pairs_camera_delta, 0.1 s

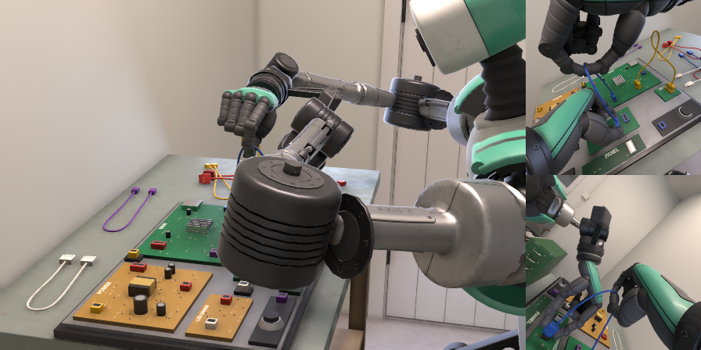R -25 -26 1106, -27 90 -35, -9 -39 -92, 0, tips 17 41 107, 19 51 108, 7 45 62, -10 43 56, -22 42 51. L 16 76 1141, 17 78 61, 94 6 -34, 8, tips 15 -28 125, 16 -59 126, 6 -44 74, -10 -40 66, -21 -39 59. Base. Camera 514, 0 -95 -32

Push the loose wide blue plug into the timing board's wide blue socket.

R: position x=-2 y=+9 z=+13 thumb thumb_x=+2 thumb_y=+9 thumb_z=-6 index index_x=+2 index_y=-9 index_z=-6 middle middle_x=+0 middle_y=+0 middle_z=+1 ring ring_x=+0 ring_y=+0 ring_z=+0 little little_x=+0 little_y=+0 little_z=+0 | L: position x=+4 y=+2 z=+1 rotation rx=+0.6 ry=-3.6 rz=+0.1 grip=-8 thumb thumb_x=+1 thumb_y=-16 thumb_z=-5 index index_x=+2 index_y=+15 index_z=-5 middle middle_x=+0 middle_y=+0 middle_z=-3 ring ring_x=+0 ring_y=+0 ring_z=-3 little little_x=+1 little_y=-1 little_z=-2 | base forward=+0 left=+0 turn_left=+0.0
